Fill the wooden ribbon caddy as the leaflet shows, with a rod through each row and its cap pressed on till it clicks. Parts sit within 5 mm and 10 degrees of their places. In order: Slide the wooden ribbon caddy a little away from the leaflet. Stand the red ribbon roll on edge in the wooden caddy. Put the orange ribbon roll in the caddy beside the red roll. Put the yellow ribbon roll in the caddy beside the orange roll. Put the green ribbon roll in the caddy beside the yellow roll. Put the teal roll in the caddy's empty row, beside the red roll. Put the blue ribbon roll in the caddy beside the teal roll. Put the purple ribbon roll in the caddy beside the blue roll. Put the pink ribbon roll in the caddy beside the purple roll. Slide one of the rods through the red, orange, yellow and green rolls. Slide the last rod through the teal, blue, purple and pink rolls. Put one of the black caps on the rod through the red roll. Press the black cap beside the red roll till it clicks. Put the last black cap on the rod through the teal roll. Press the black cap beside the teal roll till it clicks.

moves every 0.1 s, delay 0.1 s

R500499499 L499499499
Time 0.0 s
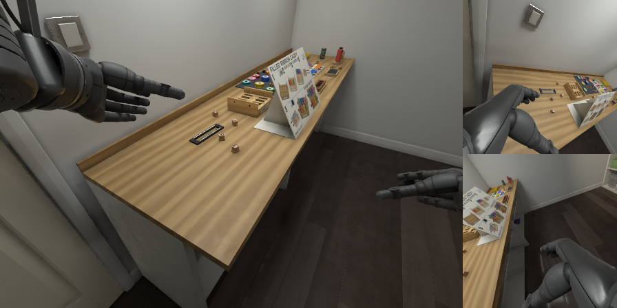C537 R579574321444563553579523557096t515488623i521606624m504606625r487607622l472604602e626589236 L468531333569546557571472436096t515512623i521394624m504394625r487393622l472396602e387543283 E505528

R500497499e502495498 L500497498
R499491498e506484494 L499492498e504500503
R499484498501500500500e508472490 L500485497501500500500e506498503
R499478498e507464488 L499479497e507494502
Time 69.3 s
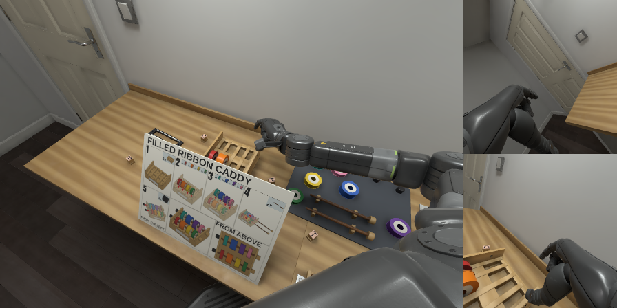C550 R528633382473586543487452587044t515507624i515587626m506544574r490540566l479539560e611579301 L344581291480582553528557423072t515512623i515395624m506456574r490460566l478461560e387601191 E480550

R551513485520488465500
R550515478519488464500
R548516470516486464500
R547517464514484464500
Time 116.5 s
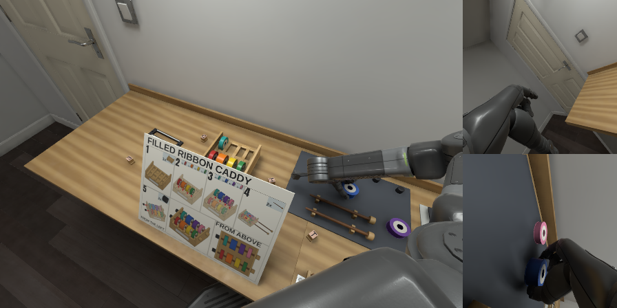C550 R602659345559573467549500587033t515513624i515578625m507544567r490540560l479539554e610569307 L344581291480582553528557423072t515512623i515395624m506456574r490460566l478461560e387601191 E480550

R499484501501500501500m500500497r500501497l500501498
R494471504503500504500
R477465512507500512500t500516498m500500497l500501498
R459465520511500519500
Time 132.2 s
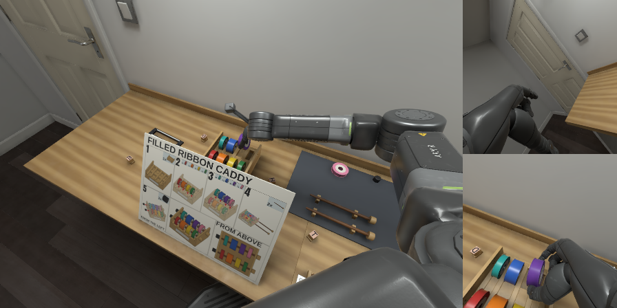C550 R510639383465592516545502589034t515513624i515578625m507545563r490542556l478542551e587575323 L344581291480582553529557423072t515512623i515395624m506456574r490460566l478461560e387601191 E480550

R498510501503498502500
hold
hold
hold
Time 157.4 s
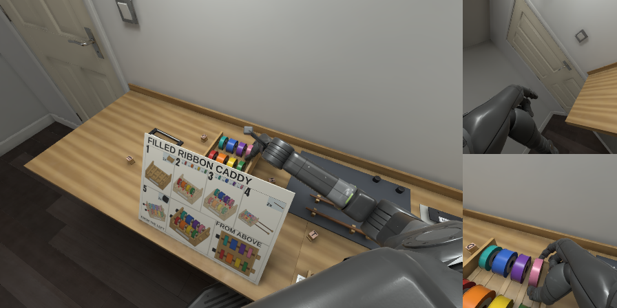C550 R518649379454586523544500590038t514511624i515583625m507545562r490543556l478542551e588611292 L344581291480582553529557423072t515512623i515395624m506456574r490460566l478461560e387601191 E480550

Rt500496500i500503500m500498507r500499504l500499503
Rm500498508r500498507l501498506
Rm500499507l500499504
R501499501m500500505r500500503l500500503
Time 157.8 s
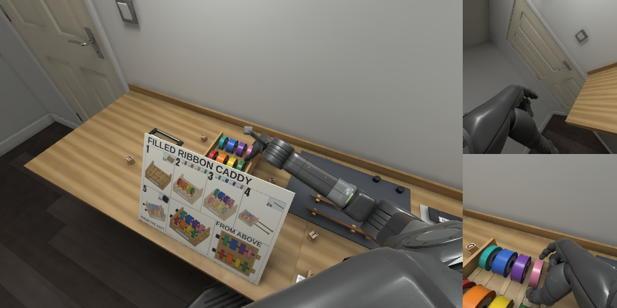C550 R518649379454586523544500590042t515507624i515586625m507543571r490541562l478540556e588611292 L344581291480582553529557423072t515512623i515395624m506456574r490460566l478461560e387601191 E480550

Rr500500502l500500502
R501493500r500500502
R502482500m500501501r500500502
R507466500497501501500r500500502l501500501
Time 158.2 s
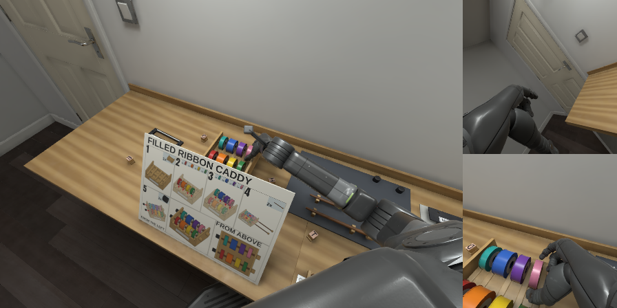C550 R518645379454586523544500590043t515507624i515586625m507543574r490541565l478540558e589611293 L344581291480582553529557423072t515512623i515395624m506456574r490460566l478461560e387601191 E480550

R519452502492504501500
R533446502489506502500r500499501
R547448502488505502500l500499501
R558454501490503502500t501504500i500495500
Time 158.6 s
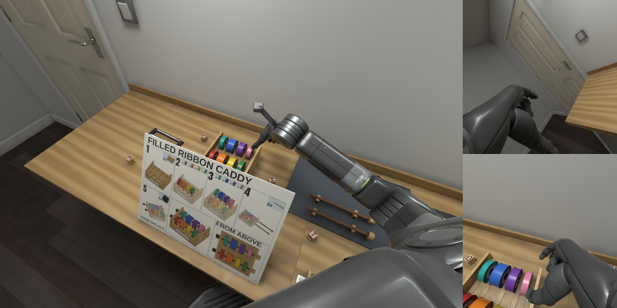C550 R529628379453587516550511586043t515507624i515586625m507544574r490540566l479540559e596603297 L344581291480582553529557423072t515512623i515395624m506456574r490460566l478461560e388601191 E480550

R564460499491501502500t501510500i500490500
R568466496493500502500t500512500i499488500
R569471492495498502500t500510500i500495500
R568476488496497502500t500502500i500495500
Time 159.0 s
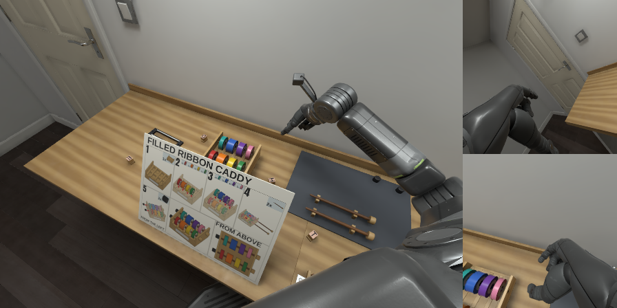C550 R556614377451587507549520585025t515519624i515575625m507544574r490540566l478539560e612588292 L344581291480582553528557423072t515512623i515395624m506456574r490460566l478461560e387601191 E480550

R561481483498495502500t500502500
R554487479499495502500t500499500i500498500
R549494473501494502500t500506499i500494499m500500499r500500499l501500499
R549500467501494501500t500502500i500499500m499500500r500500501l501500500
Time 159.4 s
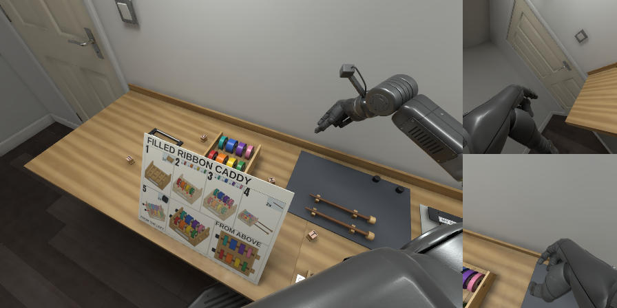C550 R574610370448585504543522587023t515520624i515572625m507544574r490540566l478539559e623580277 L344581291480582553528557423072t515512623i515395624m506456574r490460566l478461560e387601191 E480550

R548507457503494500500t500504499i500496499r500500499
R546513448504495500500t500499500i500503500m500500501r500500501
R540520441505496499500
R534525438506497498500
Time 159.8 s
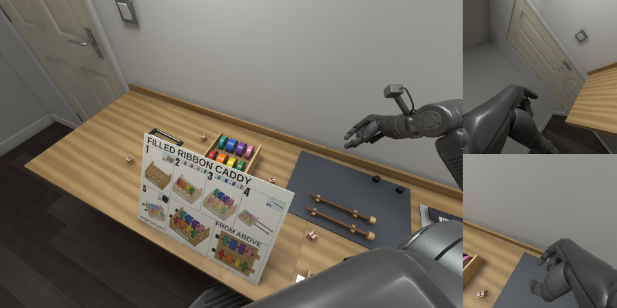C550 R593615349448585505536517592021t515522624i515572625m506544574r490540566l479539560e619593254 L344581291480582553528557423072t515512623i515395624m506456574r490460566l478461560e387601192 E480550

R526529436506498497500
R521532436507499497500
R517535435507500496500
R515537436508502495500
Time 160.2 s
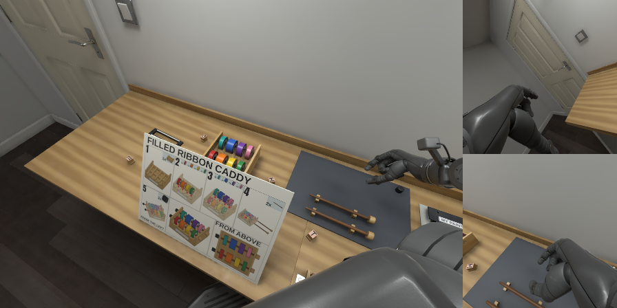C550 R600625329451586512536508593022t515521624i515573625m506544574r490540567l479539560e606602225 L344581292480582553528557423072t515512623i515395624m506456574r490460566l478461560e387601192 E480550

R512539439509504493500
R509542443510506492500
R506541454510507492500
R503537468510507492500
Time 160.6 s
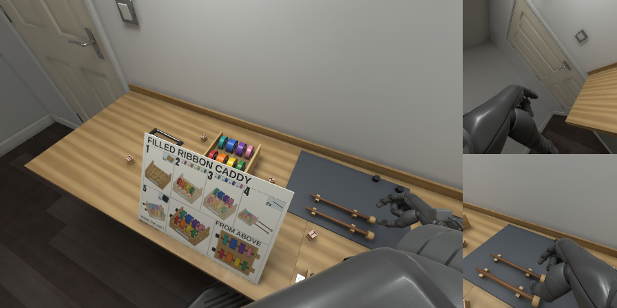C550 R605640308460588526542492590022t515521624i515573625m506544574r490540567l479539560e583604203 L344581292480582553528557423072t515512623i515395624m506456574r490460566l478461560e387601192 E480550

R501525484507505494500
hold
hold
hold
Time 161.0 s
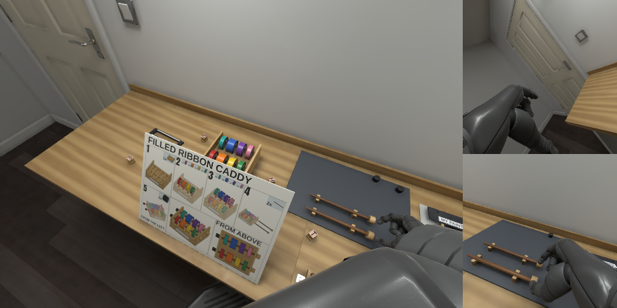C550 R605646303467588533546484588022t515521624i515573625m506544574r490540567l479539560e574605199 L344581292480582553529557423072t515512623i515395624m506456574r490460566l478461560e387601192 E480550

R501500501
hold
hold
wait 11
R500508502
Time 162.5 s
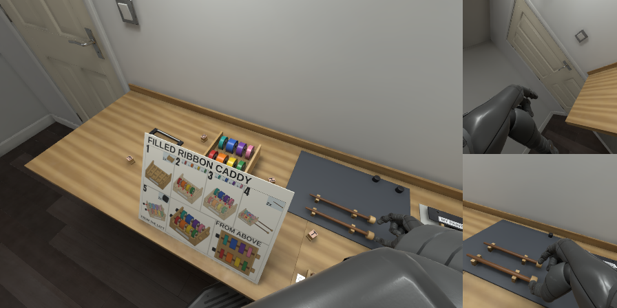C550 R605646303466588533546484588022t515521624i515573625m506544574r490540567l479539560e574605199 L344581292480582553529557423072t515512623i515395624m506456574r490460566l478461560e387601192 E480550

R500517502
R500523502
R501523501
R501518501
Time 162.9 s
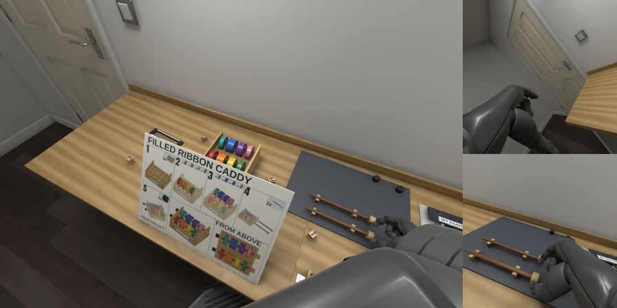C550 R605653304466588533546484588022t515521624i515573625m506544574r490540567l479539560e573607200 L344581292480582553529557423072t515512623i515395624m506456574r490460566l478461560e387601192 E480550

R501514501t500502500i500499500
R500508501t500504500i500497500
R500505501
Rt500503500i500497500
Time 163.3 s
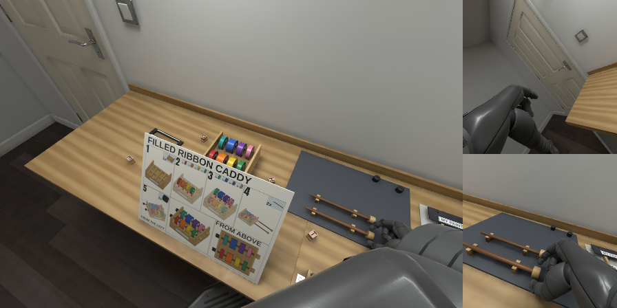C550 R605657304466588533546484588018t515525624i515570625m506544574r490540567l479539560e572608201 L344581292480582553529557423072t515512623i515395624m506456574r490460566l478461560e387601192 E480550

Rt500503500i500497500
R501500501i500497500
Rt500503500i500497500
Ri500497500
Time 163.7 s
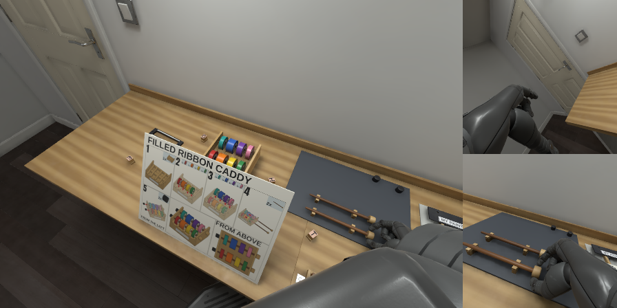C550 R605658304466588533546484588013t515527624i516567625m506544574r490540567l479539560e572608201 L344581292480582553529557423072t515512623i515395624m506456574r490460566l478461560e387601192 E480550

Rt500503500i500497500
Ri500497500
Rt500500501i500499500
Rt500504499i500496499m500500499r500500499
R500500502t501510497i501490497m500500497r500500497l500500498
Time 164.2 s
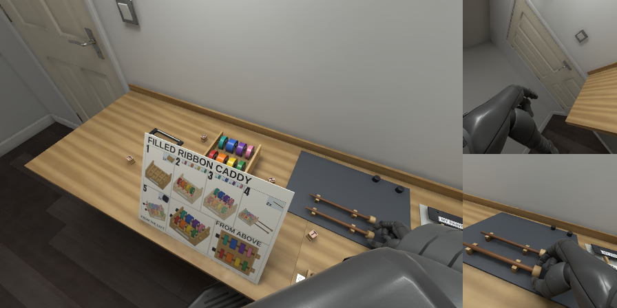C550 R605658304466588533546484588011t515528625i516565625m506544574r490540567l479539560e572608201 L344581292480582553529557423072t515512623i515395624m506456574r490460566l478461560e387601192 E480550

Rt501515495i502486495l501500497
Rm500500497r500500497
Rt501514496i502486496m500500497r500500497l501501497
Rm500500497r500500497
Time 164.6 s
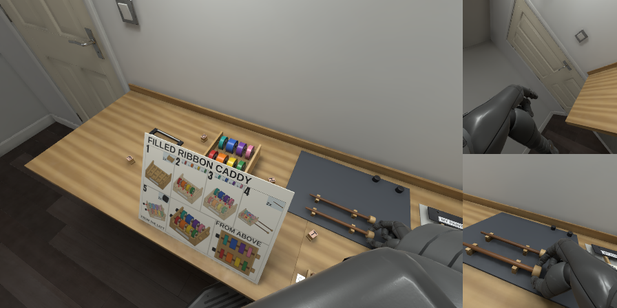C550 R605658304466588533546484588009t515530624i516564625m507544570r490540562l479539556e572608201 L344581292480582553529557423072t515512623i515395624m506456574r490460566l478461560e387601192 E480550

R500500501m500500497r500500497l500500498
Rm500500497r500500497l500500498
hold
Ri502487496m500500497r500501497l500501498
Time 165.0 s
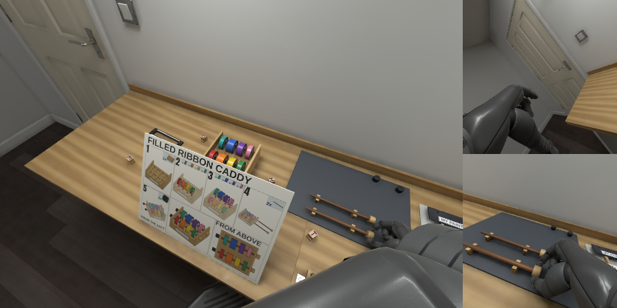C550 R605658304466588533546484588009t515530624i516564625m507544566r490540559l479540553e572608201 L344581292480582553529557423072t515512623i515395624m506456574r490460566l478461560e387601192 E480550

hold
Rm500500497l500501498
hold
Rm500501498r500501499l500501499
hold
hold
Rr499502499
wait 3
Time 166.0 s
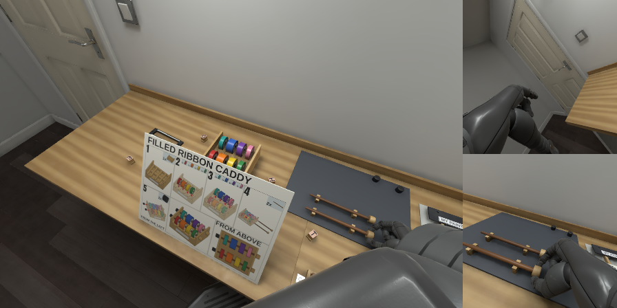C550 R605658304466588533546484588009t515530624i516564625m507545562r490543556l478542551e572608201 L344581292480582553529557423072t515512623i515395624m506456574r490460566l478461560e387601192 E480550

hold
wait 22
R500488501 L510502511499502501500t500495502i500511502
R498475503499500501500 L521505522497504502500t500489502i500517502
R489466512494499504500 L534509537495507504500t500489501i500516501
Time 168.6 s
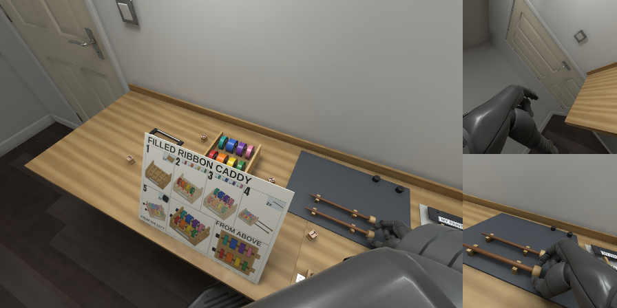C550 R605654304466588533546485588009t515530624i516564625m507545562r490543556l478542551e573607201 L347582295481583553526556422061t515507624i515405626m506456574r490460566l478461560e386601193 E480550

R476468523487498508500 L542511547494510505500t500488500i500504500
R462479536482498511500 L548514554492511505500t500490500i500503500
R453491543481498512500e537515544 L550514555492511505500t500495501i500508500e487494539
R447499546481498513500e538516554 L551515555491512506500t501477499i502530496m500500498r500499498l501499498e491498548
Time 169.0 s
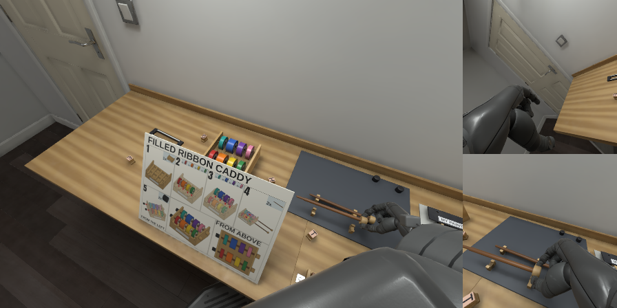C550 R589645316453588512543511589009t515530624i516564625m507545562r490543556l478542551e584610210 L366588315482587546510548413042t515494625i515417626m506456574r490460566l478461560e381598204 E480550

R446502545481499512500e533517562 L551513555491512506500t500499500i500501500m500501500r500499500l500499500e497502555
R447504543480500511500 L552513554491512506500t500502499i500491500m500500501r500500501e502502561
R449506541479500511500 L553512554490512506500i499484501l500500501e508502565
R459511533481501509500 L553511553490513506500e513500566
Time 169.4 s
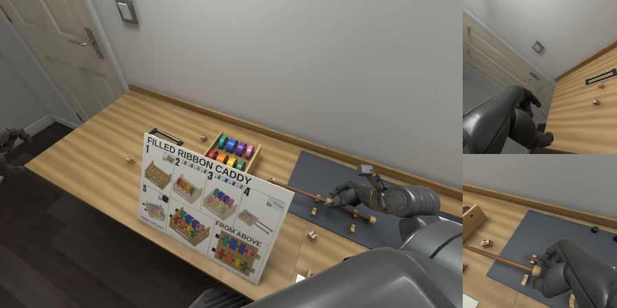C550 R569647330441580490539539583009t515530624i516564625m507545562r490543556l478542551e593617235 L385593334481591538493537407041t515492625i515415625m506456574r490460566l478461560e381598225 E480550

R470514523484501506500 L554509552490513507500e518497567
R484512512491501503500 L555508551490513507500
L557506549489512507500
L558505548489512507500
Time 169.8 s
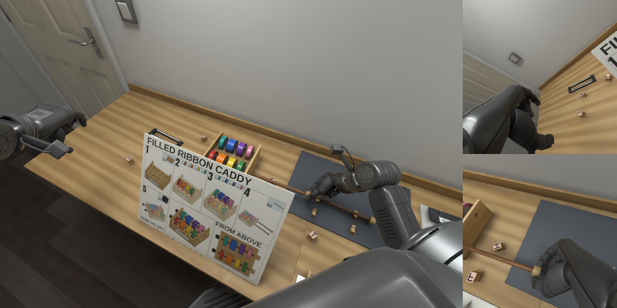C550 R563651334438576482539550578009t515530624i516564625m507545562r490543556l478542551e593619247 L403597351479593529477524406042t515492624i515414625m506456575r490460566l479461560e389596250 E480550

R500499499500500500500 L558505547489512507500
L557506547490511508500
L554505546490510508500
L546505539492509507500
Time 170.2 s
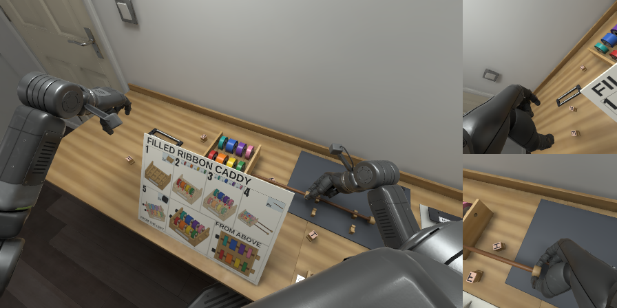C550 R563651334438576482539550577009t515530624i516564625m507545562r490543556l478542551e593619247 L424599368473594519462507408042t515492624i515414625m506456575r490460566l479461560e402588272 E480550

L534503529494507505500
L519502515497504503500
L507500505499501501500
hold
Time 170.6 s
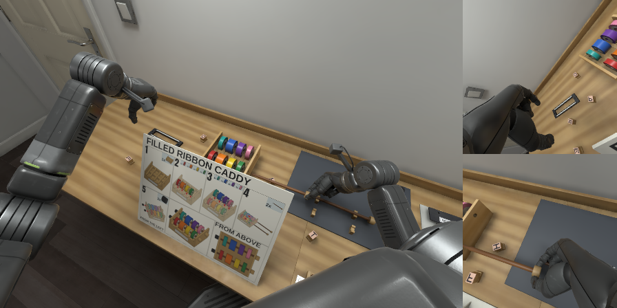C550 R563651334438576482539550578009t515530624i516564625m507545562r490543556l478542551e592619247 L433600376469594515456499410042t515492624i515414625m506456575r490460566l479461560e410583281 E480550

hold
hold
L499499500
hold
R499498498
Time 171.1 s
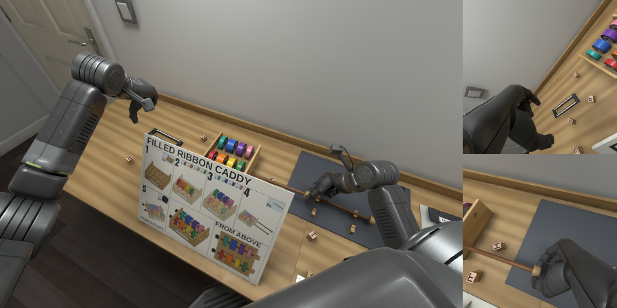C550 R563651334438576482538550578009t515530624i516564625m507545562r490543556l478542551e593619247 L433600376469594515456500410042t515492624i515414625m506456575r490460566l479461560e411583281 E480550

hold
R499498498
hold
hold
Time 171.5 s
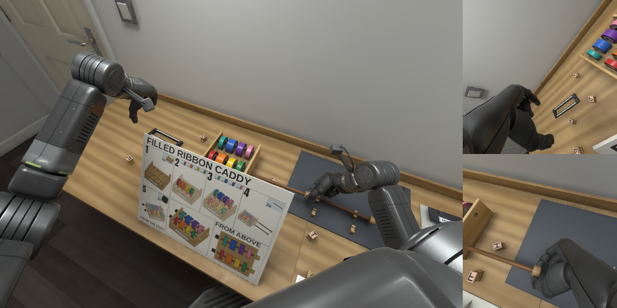C550 R563650334438576482539550578009t515530624i516564625m507545562r490543556l478542551e593619246 L433600376469594515456500410042t515492624i515414625m506456575r490460566l479461560e411583281 E480550

R497498500500501501500
R493498501500502501500
R488498504
R486498505
R490498504
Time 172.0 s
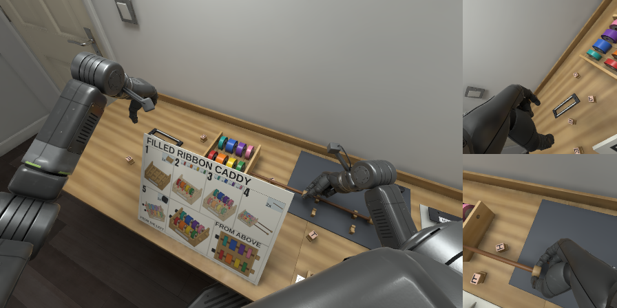C550 R560650335437576483539550577009t515530624i516564625m507545562r490543556l478542551e591620248 L433600376469594515456500410042t515492624i515414625m506456575r490460566l479461560e411583281 E480550

Rt502515496
R499499500
hold
hold
R493499502501500500500
